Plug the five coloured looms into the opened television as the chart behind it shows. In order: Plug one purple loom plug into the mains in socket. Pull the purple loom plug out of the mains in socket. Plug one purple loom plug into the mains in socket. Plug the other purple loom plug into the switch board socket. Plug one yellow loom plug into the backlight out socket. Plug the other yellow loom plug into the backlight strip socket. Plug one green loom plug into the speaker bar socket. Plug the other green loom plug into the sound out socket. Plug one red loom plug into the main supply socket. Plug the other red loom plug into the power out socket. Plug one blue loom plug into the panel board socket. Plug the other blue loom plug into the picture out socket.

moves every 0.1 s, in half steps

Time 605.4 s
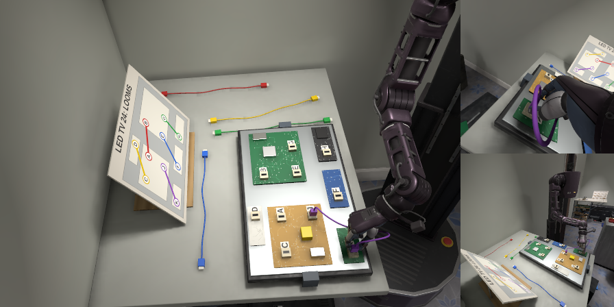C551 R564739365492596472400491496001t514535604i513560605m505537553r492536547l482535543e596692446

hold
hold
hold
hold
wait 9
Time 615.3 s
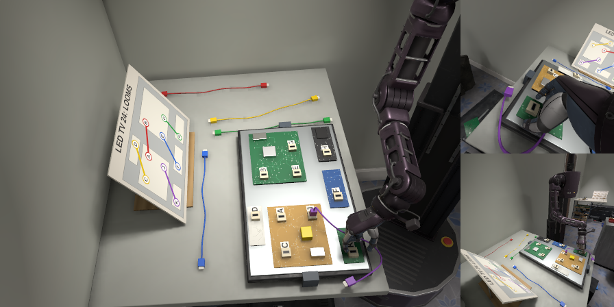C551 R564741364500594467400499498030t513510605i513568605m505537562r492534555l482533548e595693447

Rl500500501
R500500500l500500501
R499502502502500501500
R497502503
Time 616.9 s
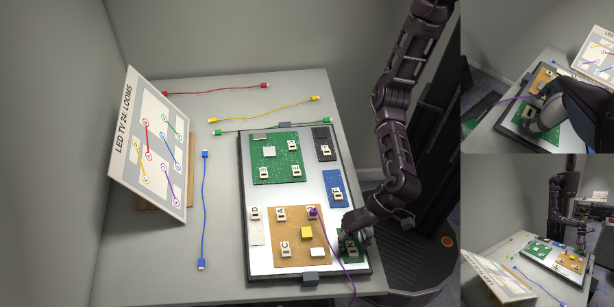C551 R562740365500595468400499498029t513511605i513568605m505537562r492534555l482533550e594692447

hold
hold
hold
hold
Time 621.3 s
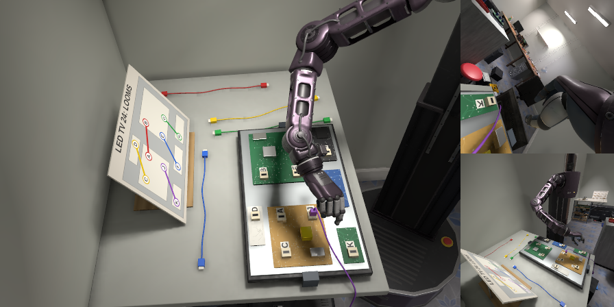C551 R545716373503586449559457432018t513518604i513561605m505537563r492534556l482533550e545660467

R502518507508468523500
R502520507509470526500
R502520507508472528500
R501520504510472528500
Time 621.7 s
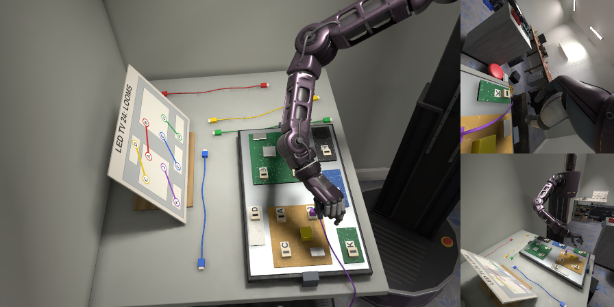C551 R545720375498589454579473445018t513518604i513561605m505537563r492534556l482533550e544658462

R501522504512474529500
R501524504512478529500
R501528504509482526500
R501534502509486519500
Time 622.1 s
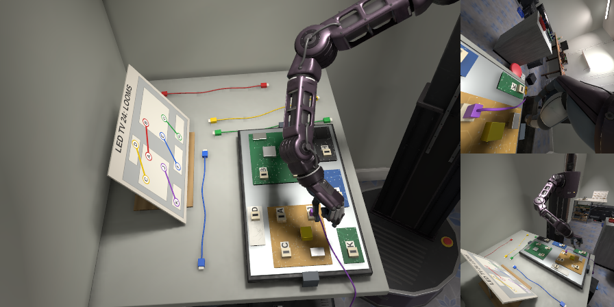C551 R544727376486591460591495459018t513518604i513561605m505537563r492534556l482533550e543656456

R504542501505492512500
R504548501502496507500
R504546501
R502540501
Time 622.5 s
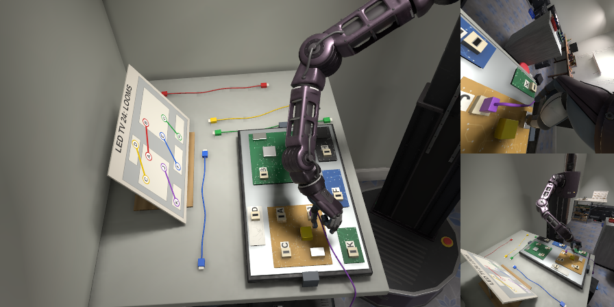C551 R544735376484591461592500462018t513518604i513561605m505537563r492534556l482533550e546660453

R504532501
R502520501
hold
R502502499
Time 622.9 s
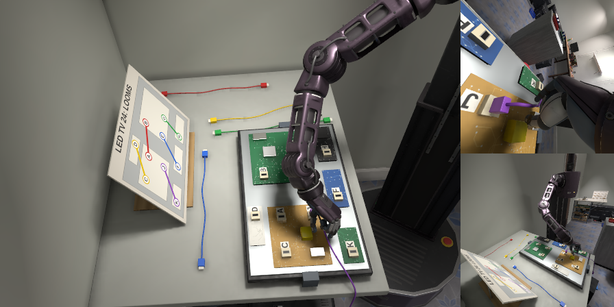C551 R544740376484591461592500462018t513518604i513561605m505537563r492534556l482533550e548663451

hold
hold
R502498501
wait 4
Rt500505500i500495500
hold
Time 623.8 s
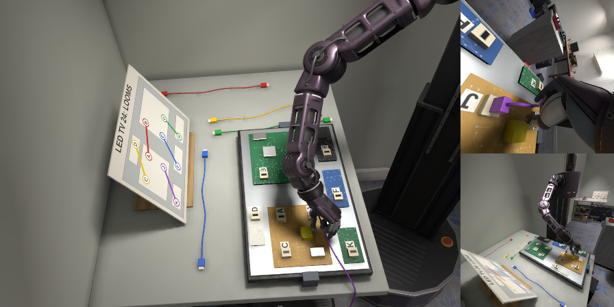C551 R544740376484591461592500462015t513520604i513559605m505537563r492534556l482533550e548663451

R502500501i500495500
Rt500504500i500495500
Ri500495500
Rt500503500i501495500
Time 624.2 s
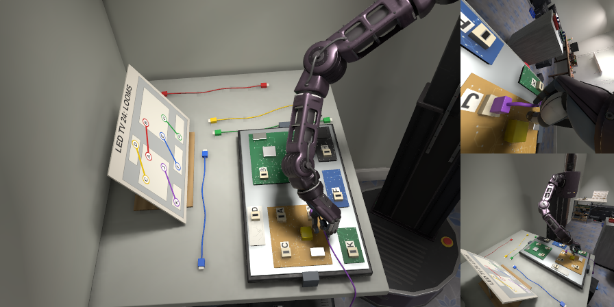C551 R544740376484591461592500462007t513525604i513553605m505537563r492534556l482533550e548663451

Rt500504500i501495500
Ri501495500
Rt499504500i500496500
Rt500504500
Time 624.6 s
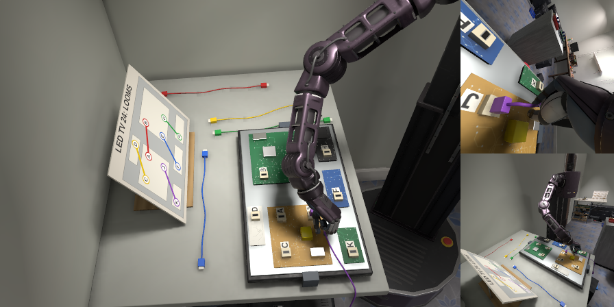C551 R544740376484591461592500462001t513529604i514548606m505537563r492534556l482533550e548663451

Rt500503499i500496499m500500499r500500499
Rt501504499i501495499m500500497r500500498l501500498
Rt500501500i500498500m500500499r500500499l501500500
R502500499t500503499i500497499m500500499r500500499l500500499
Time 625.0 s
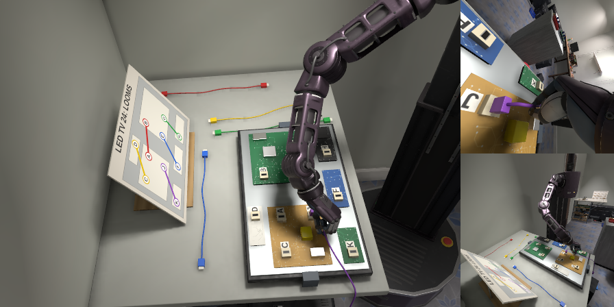C551 R544740376484591461592500462000t513532604i514544605m505537561r492534554l482533549e548663451

R502502499t499500501i499503501m500500502r500500501l500500501
R502502499l500500501
R502502501
R502502501i500501500
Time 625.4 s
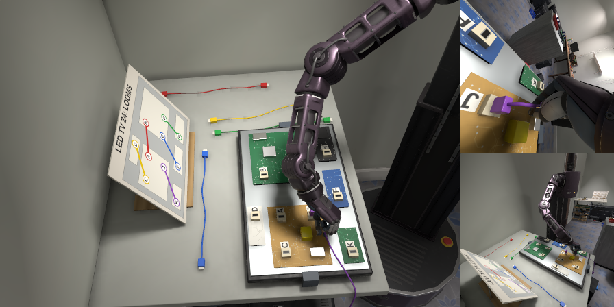C551 R544741376484591461592500462000t512532605i513547606m505537562r492534555l482533550e549664451

hold
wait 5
R504498501
hold
hold
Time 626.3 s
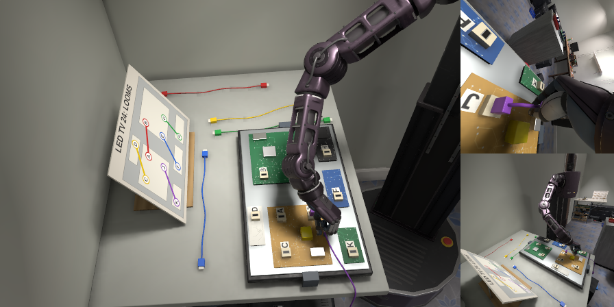C551 R544741376484591461592500462000t512532605i514547606m505537562r492534555l482533550e549664451

R502498501
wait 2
Rt500506500i500495499
hold
R502498499t501506500
R505496497t501506499i501496499
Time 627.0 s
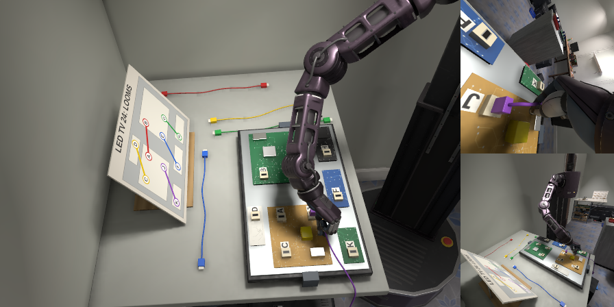C551 R544741376484591461592500462000t512535605i514545606m505537562r492534555l482533550e549664451

R507494492i501495499
R508492486
R513488477t500505499
R517482472t500507498
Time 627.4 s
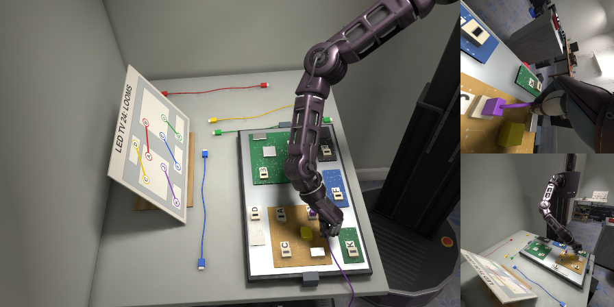C551 R545739374484591461592500462000t512535606i514544606m505537562r492534555l482533550e549663450

R521478465t501509497i501495498m500500498r500500499l500500499
R523476457r500500498
R528476450498502501500m500500497l500500498
R531476445495504503500r500500498
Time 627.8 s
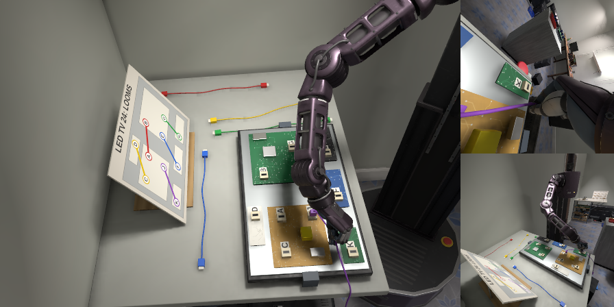C551 R549735366483590461592500461000t513536605i515544605m505537560r492534554l482533549e549661445

R532474443495504503500t500508498
R535474440493504502500
R536472438493504502500i500496499
R538470436493506504500
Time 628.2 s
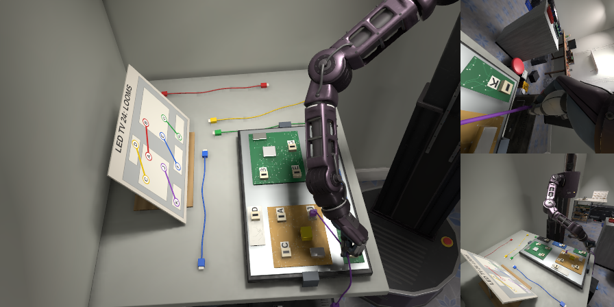C551 R555730355481589458591500459000t513533606i515541604m505537559r492534553l482533548e550660439

R536466438493506504500
R536464442493504502500
R533460447493504502500
R528454454493504502500
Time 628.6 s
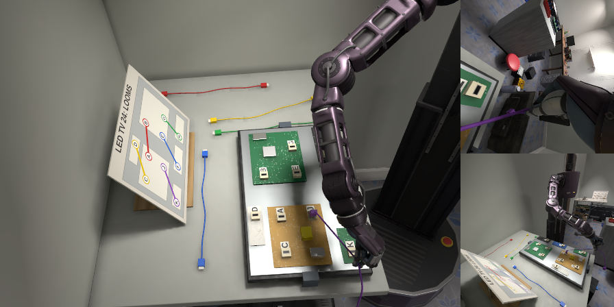C551 R560724346477586455589501455000t517528607i515539604m505537559r492534553l482533548e550657433

R521450467494504500500
R513446479494504498500
R500442492495506494500
R491438503495510490500
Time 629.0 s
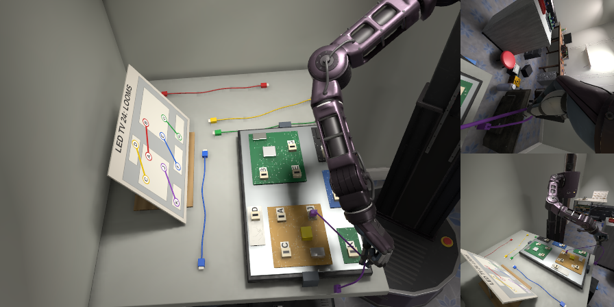C551 R561715343477586454588498452000t521526607i515539604m505537559r492534553l482533548e547652433

R478436512494514486500
R466436521491516481500
R455440526490518478500
R446448527490522476500
